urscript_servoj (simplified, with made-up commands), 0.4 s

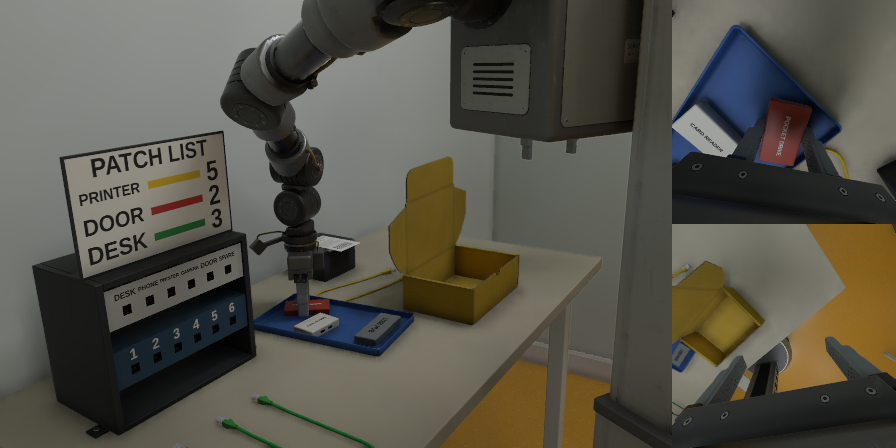R joints 110 42 -124 118 -65 3 163, 458 -305 290, 0 0 -100, 0 -100 0, 110. L joints 71 15 -123 58 -49 3 -154, 563 225 18, 0 0 -100, 91 -41 0, 50. Torso joints 904. Base. Camera -513 625 501, 88 -39 -27, -42 -91 -4
right: servoj([1.9135, 0.7316, -2.1715, 2.0680, -1.1319, 0.0544, 2.8428])
right: rq_move(0)
left: servoj([1.2471, 0.2573, -2.1409, 1.0105, -0.8556, 0.0505, -2.6955])
left: rq_move(138)
set_torso([0.904])
set_base([0.000, 0.000, 0.0000])

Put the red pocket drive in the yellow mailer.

right: servoj([1.9147, 0.7318, -2.1711, 2.0720, -1.1326, 0.0532, 2.8461])
left: servoj([1.3013, 0.3092, -2.1165, 1.1642, -0.8966, -0.0048, -2.6351])
left: rq_move(152)
set_base([0.000, 0.000, 0.0001])
